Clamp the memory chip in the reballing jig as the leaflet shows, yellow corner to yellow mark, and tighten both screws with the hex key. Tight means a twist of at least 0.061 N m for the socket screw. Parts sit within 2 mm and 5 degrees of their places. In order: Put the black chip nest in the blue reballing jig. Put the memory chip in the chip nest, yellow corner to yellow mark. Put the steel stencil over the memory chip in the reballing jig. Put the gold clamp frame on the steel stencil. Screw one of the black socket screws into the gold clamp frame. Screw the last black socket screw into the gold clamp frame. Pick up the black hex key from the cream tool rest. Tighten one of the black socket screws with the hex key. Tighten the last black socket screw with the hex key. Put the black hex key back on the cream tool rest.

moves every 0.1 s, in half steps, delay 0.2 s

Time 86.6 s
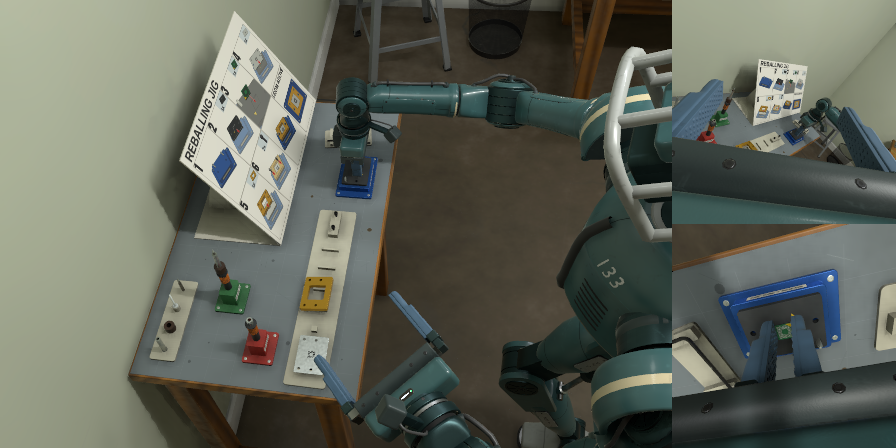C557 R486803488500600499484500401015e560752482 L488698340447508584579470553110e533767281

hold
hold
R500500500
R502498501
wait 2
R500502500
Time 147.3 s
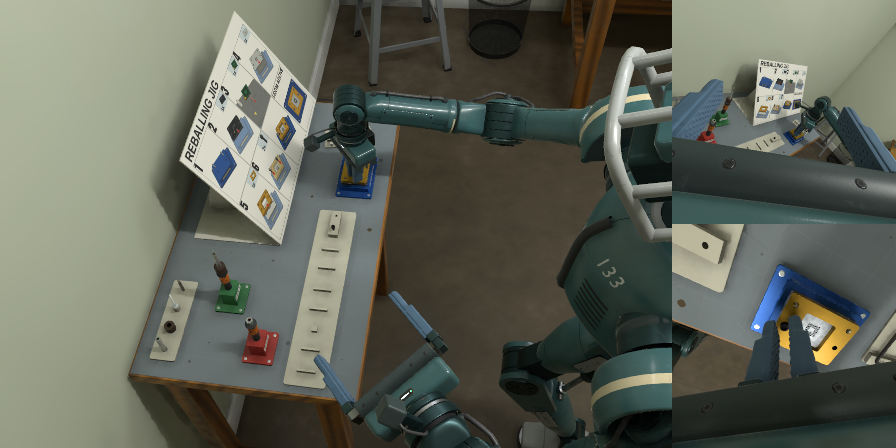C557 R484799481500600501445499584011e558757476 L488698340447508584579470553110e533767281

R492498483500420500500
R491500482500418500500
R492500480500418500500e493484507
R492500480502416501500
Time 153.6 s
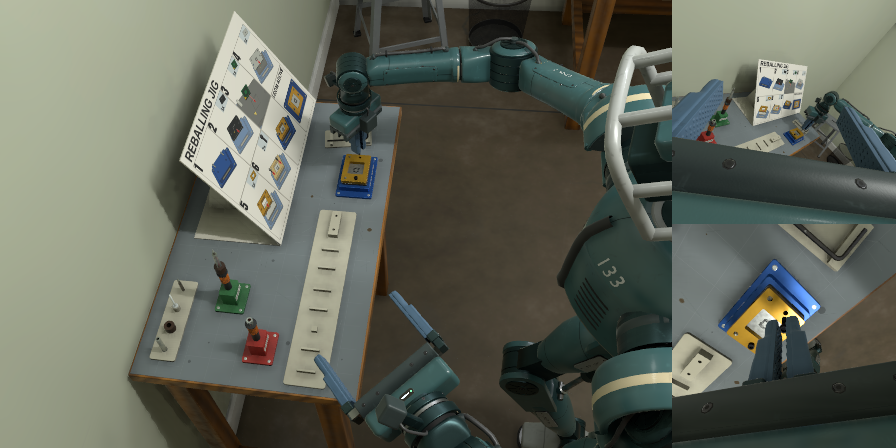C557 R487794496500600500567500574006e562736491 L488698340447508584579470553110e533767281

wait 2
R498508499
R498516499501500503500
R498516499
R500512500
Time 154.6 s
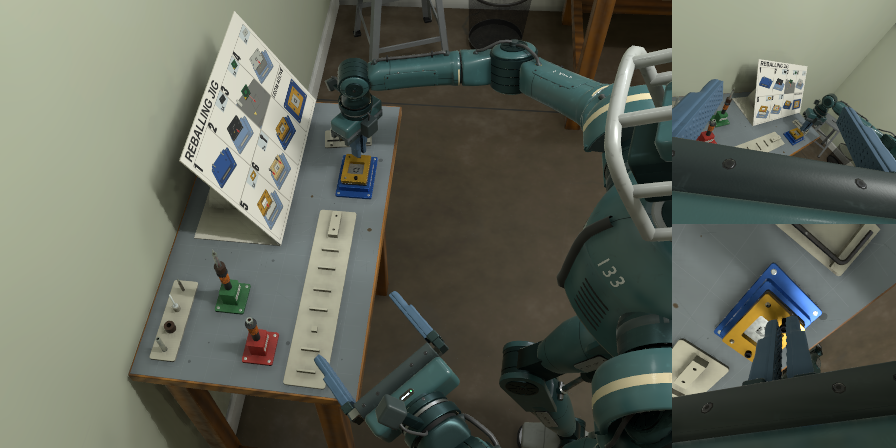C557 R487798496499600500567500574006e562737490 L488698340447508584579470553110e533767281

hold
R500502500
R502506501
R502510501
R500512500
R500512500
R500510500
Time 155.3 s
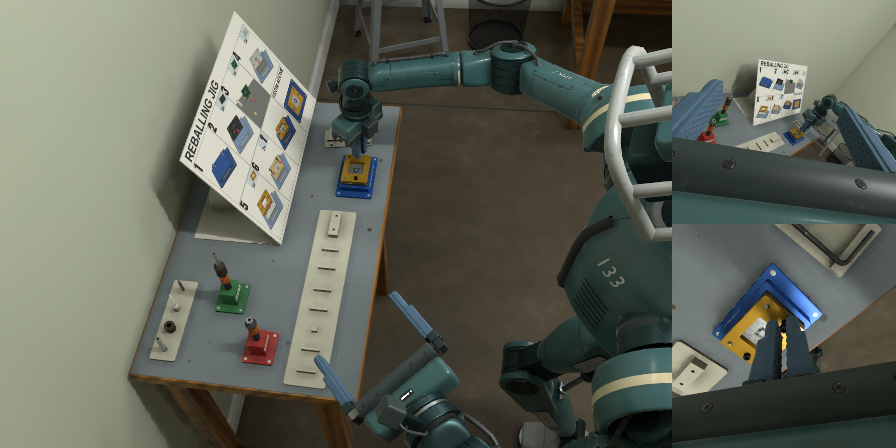C557 R487799496499600500567500574006e562737490 L488698340447508584579470553110e533767281

hold
R500502500
hold
hold
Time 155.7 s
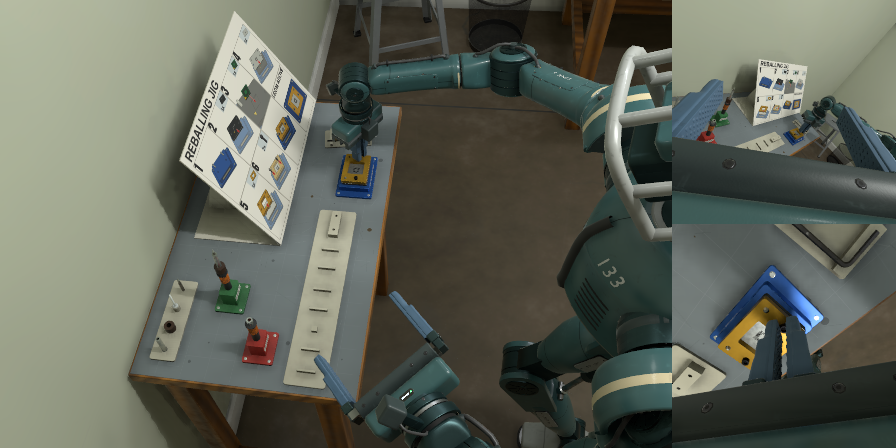C557 R487801496499600500567500574006e562738490 L488698340447508584580470553110e533767281

R500502500498548499500
R500502500498598499500e500500500
R500502500498616499500
R502502501498618499500
R502502501498618499500
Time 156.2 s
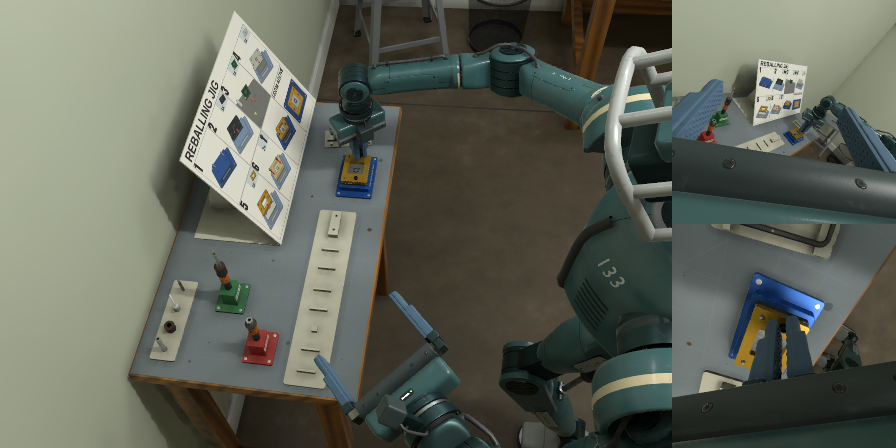C557 R487801496499600500594501535006e562738490 L488698340447508584580470553110e533767281

R502502501498618499500
R500502500498618499500
R502500501498618499500
R502500501498620499500e498502499
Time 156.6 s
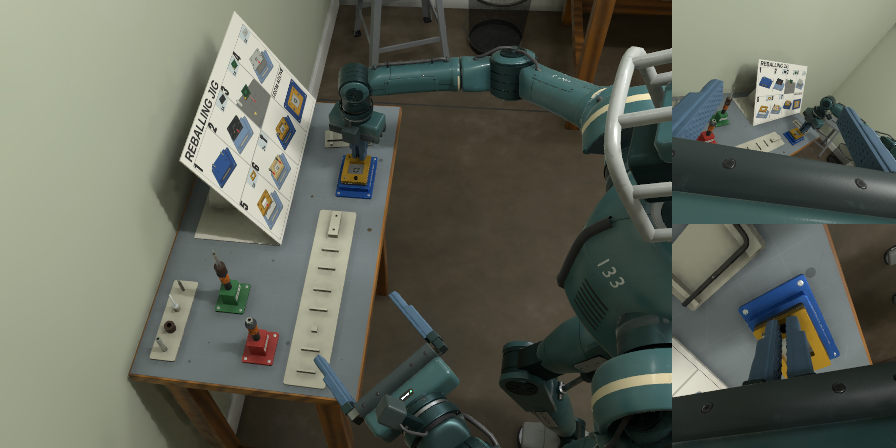C557 R487801496499600501586501449006e562740489 L488698340447508584579470553110e533767281

R502500501498618499500
R500500500498618499500
R500500500497618498500
R500500500498618499500
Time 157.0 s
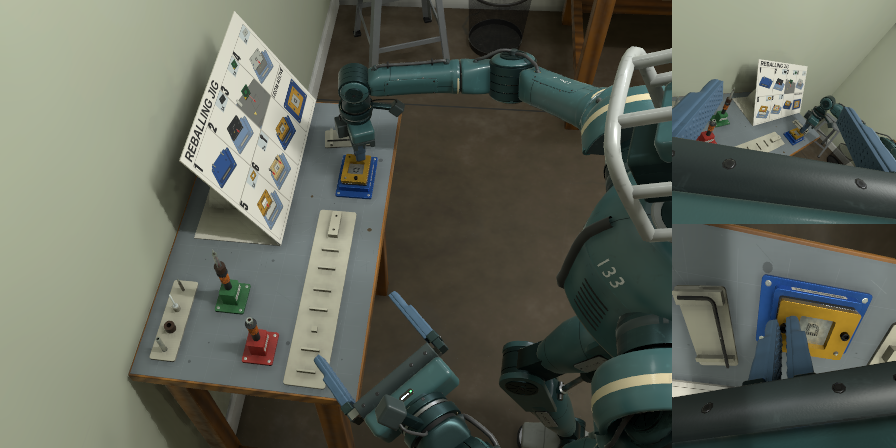C557 R487801496500600501514501401006e562741489 L488698340447508584579470553110e533767281

R500500500498618499500
R500500500498618499500
R500500500500616500500e503504499
R500500500500616500500
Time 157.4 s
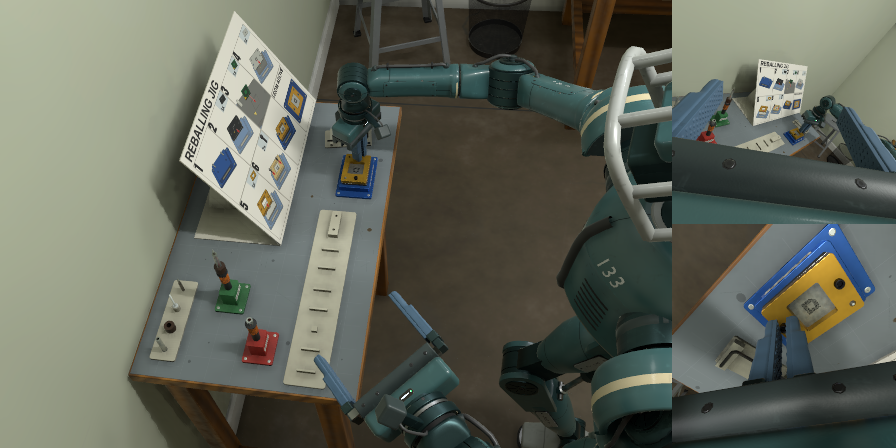C557 R487801496501600500423500436006e561745487 L488698340447508584579470553110e533767281

R500500500497618501500
R500498500497618501500
R500498500498616499500
R500498500498618499500
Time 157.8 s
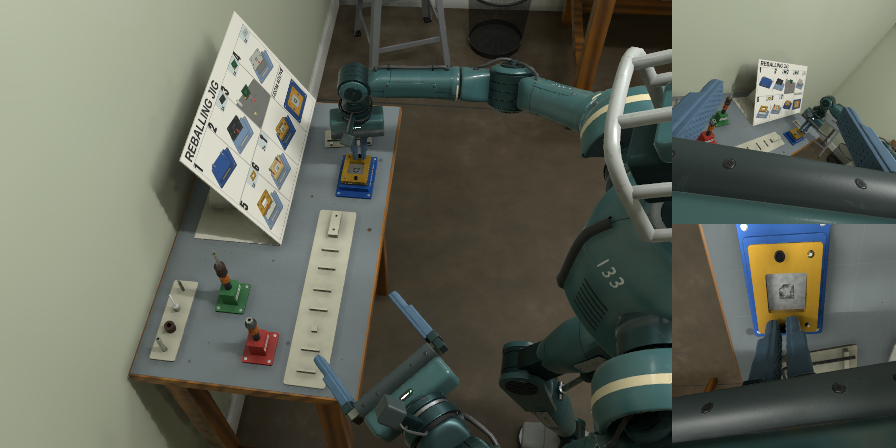C557 R487801496500600499400500509006e562746486 L488698340447508584579470553110e533767281

R500498500500610500500
R500498500500570500500
R500498500500522500515
R500498500500504500505
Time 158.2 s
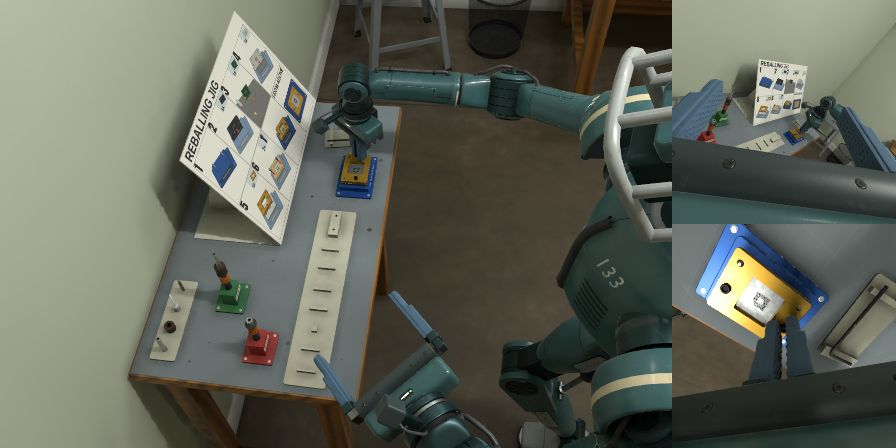C557 R487801496500600500439500579006e561749485 L487698340447508584579470553110e533767281

hold
hold
R500500500500490500500e499492504
R500500500500450500500e500488507
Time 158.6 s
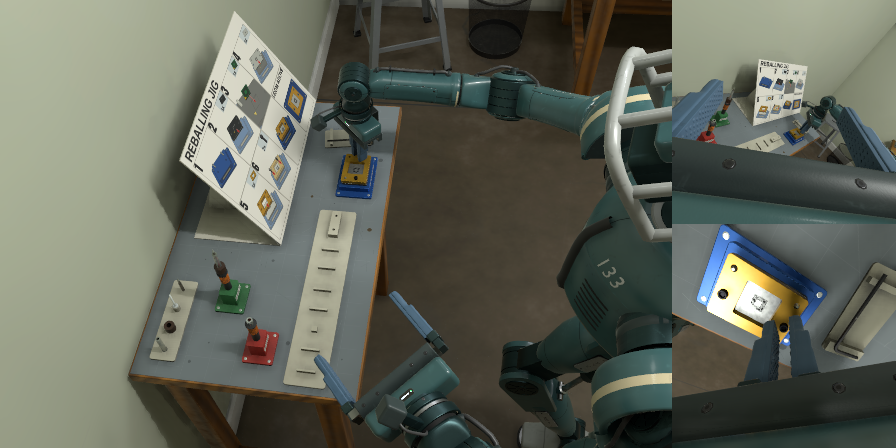C557 R487801496500600500443500582011e561749484 L488698340447508584579470553110e533767281

R500500500500406500500
R500502500502386501500
R501500498502382501500
R501500498502382501500
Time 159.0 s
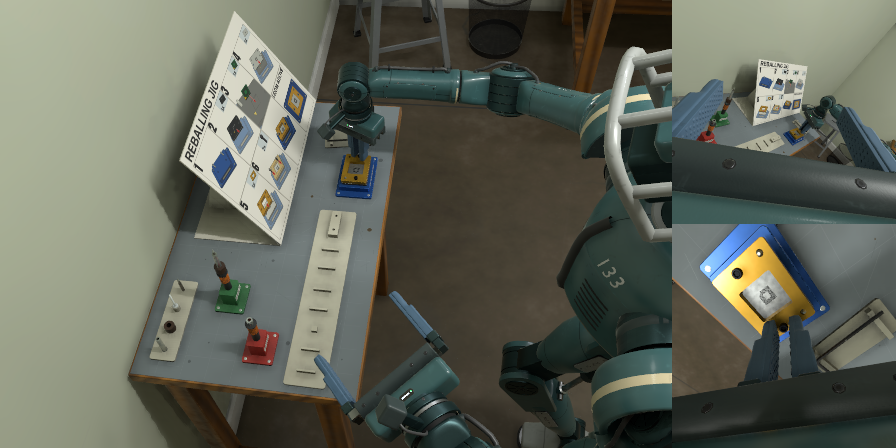C557 R487801496500600499411500546011e561747485 L488698340447508584579470553110e533767281

R500500500502380501500
R501500503500382500500e500484507
R502500501500382500500
R500500500502382501500
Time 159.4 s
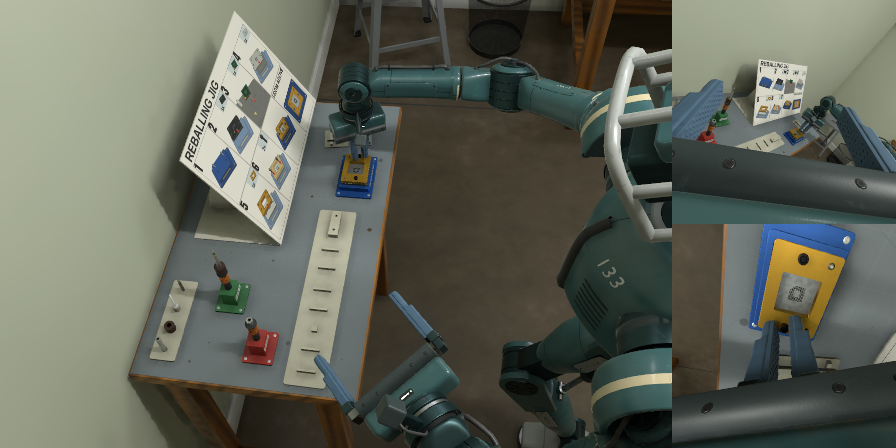C557 R487801496500600500409500459011e562746487 L488698340447508584579470553110e533767281

R500500500502384501500
R500500500502384501500
R500500500502382501500
R500500500502380501500
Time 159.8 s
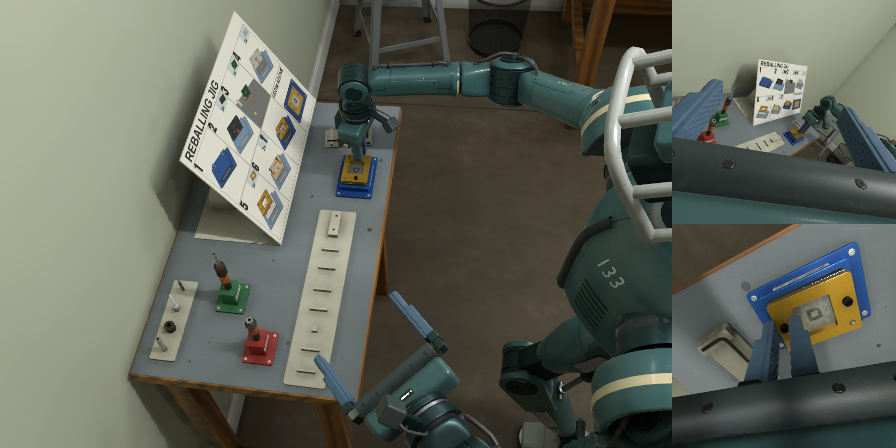C557 R487801496500600500485500401011e562743488 L488698340447508584579470553110e533767281

R499500502502380501500e498486506
R500500500503382499500
R500498500503382499500
R500500500500382500500
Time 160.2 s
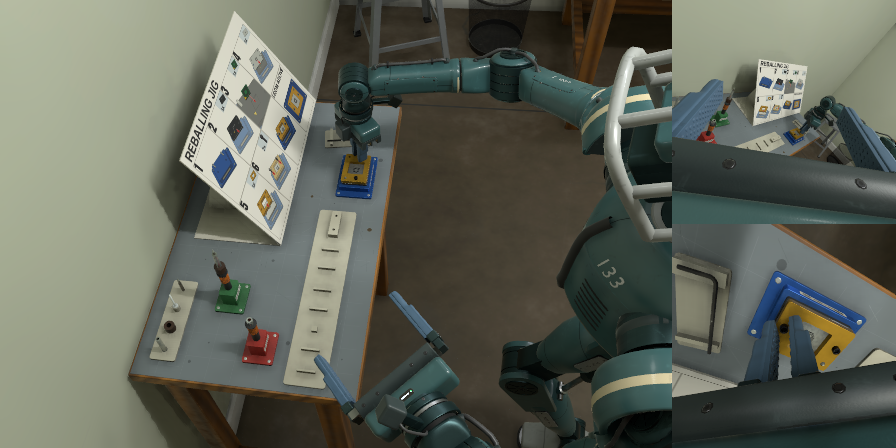C557 R487801496500600500560500420011e562741489 L488698340447508584579470553110e533767281

R499500502500384500500
R499500502502382501500
R500500500502380501500
R500500500502382501500e501486506
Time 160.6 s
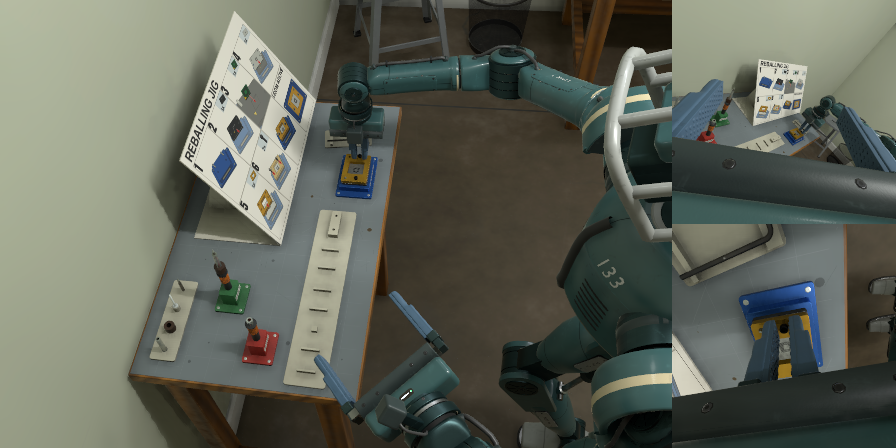C557 R487801496500600500600500508011e562739489 L488698340447508584579470553110e533767281

R498500499500392500500
R498500499500432500500
R501502498500474500500
hold
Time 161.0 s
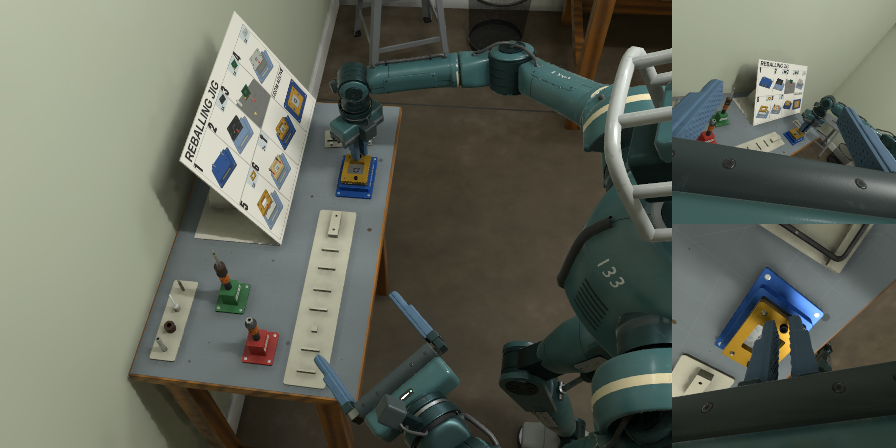C557 R487801496500600500570500571011e561737490 L488698340447508584579470553110e533767281

hold
hold
R500500500500500500488
hold
hold
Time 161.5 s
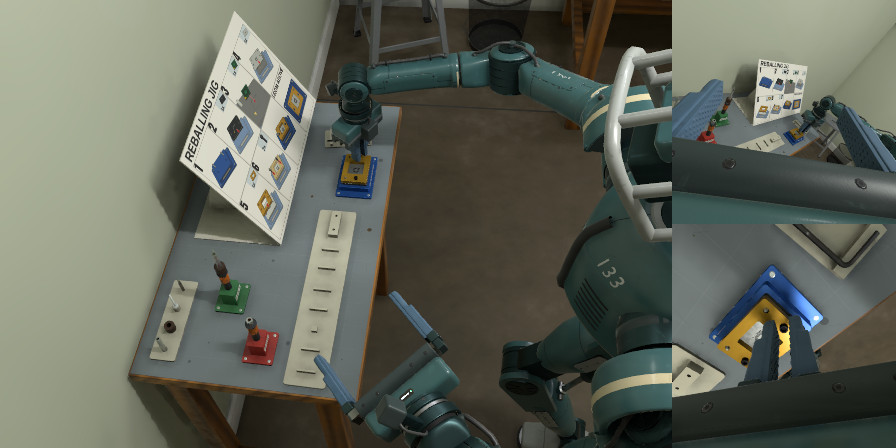C557 R487801496500600500566500575008e562737490 L488698340447508584579470553110e533767281

hold
R500500500500528500500
R500500500500576500500
R500500500500608500500
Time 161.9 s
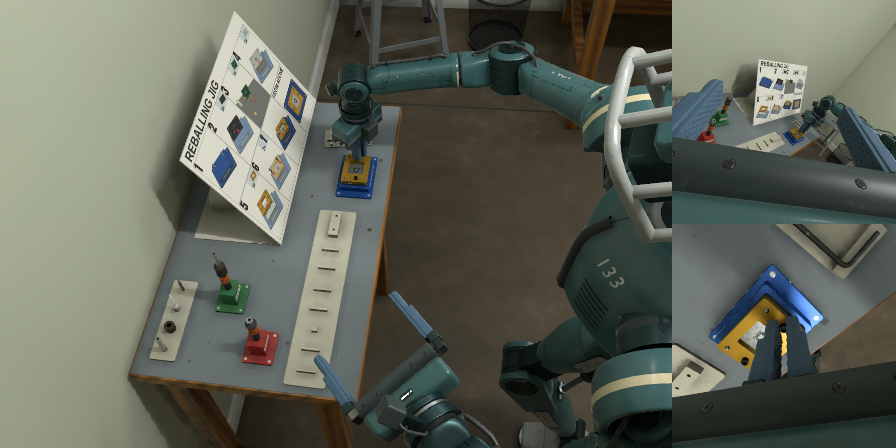C557 R487801496500600500573500569007e562737490 L488698340447508584579470553110e533767281

R500500500498616499500
R500500500498616499500
R502500501498618499500
R502500501498618499500
